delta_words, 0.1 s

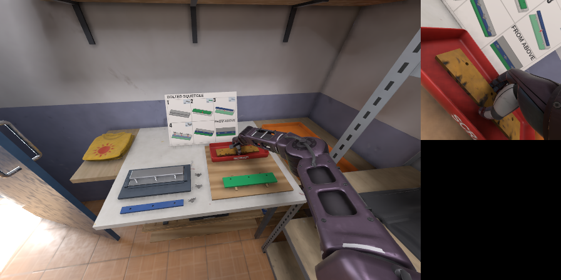R 147 530 579, 13 99 4, -26 -1 97, 45, tips 12 13 104, 17 72 108, 3 69 106, -11 67 102, -24 74 92. Base. Camera 558, 0 62 78, 100 0 0

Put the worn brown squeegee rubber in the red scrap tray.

R down 1 tipaway 0 close 14t500502500i500499500m500498500r500499501l500500500 B500500500
